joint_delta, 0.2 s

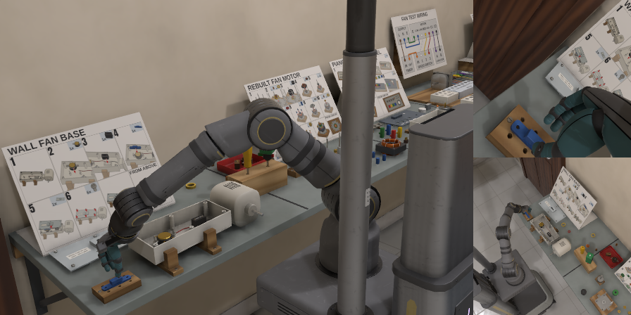R joints -59 36 -2 88 -45 44 88, 409 402 55, -1 0 -100, 100 -1 -1, 25, tips 13 20 104, 18 59 105, 3 58 105. Torso joints 458. Base. Camera -542 860 703, 70 -62 -36, -68 -73 -5

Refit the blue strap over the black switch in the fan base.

R493523490505487477525498t500502500i500498500m500497500 B500500500
